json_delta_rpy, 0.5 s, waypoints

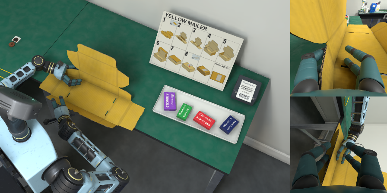R 298 205 69, 32 86 -39, 14 36 92, 35, tips 19 -26 131, 19 25 131, -19 25 131, -19 -34 132. L 479 277 30, 56 -78 -27, -82 -57 -6, 29, tips 19 23 131, 19 -23 131, -19 -23 131, -19 22 131. Base. Camera -66 -714 1692, 37 35 -86, 74 -68 4

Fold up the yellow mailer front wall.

{"right": {"position": {"x": 60.1, "y": 23.8, "z": 12.8}, "rotation": {"roll": -1.8, "pitch": 0.4, "yaw": 0.0}, "thumb": {"thumb_x": 0.0, "thumb_y": 0.4, "thumb_z": 0.1}, "index": {"index_x": 0.0, "index_y": 0.5, "index_z": -0.1}, "middle": {"middle_x": 0.0, "middle_y": -0.3, "middle_z": 0.1}, "ring": {"ring_x": 0.0, "ring_y": 19.2, "ring_z": -3.6}}, "left": {"position": {"x": 0.8, "y": -0.4, "z": -10.5}, "rotation": {"roll": 0.8, "pitch": 0.0, "yaw": 0.4}, "grip": 0.13, "thumb": {"thumb_x": 0.0, "thumb_y": 0.8, "thumb_z": 0.1}, "index": {"index_x": 0.0, "index_y": 5.0, "index_z": -2.0}, "middle": {"middle_x": 0.0, "middle_y": 0.1, "middle_z": 0.1}, "ring": {"ring_x": 0.0, "ring_y": 4.9, "ring_z": 2.0}}, "base": {"forward": 0.1, "left": 0.0, "turn_left": 0.0}}
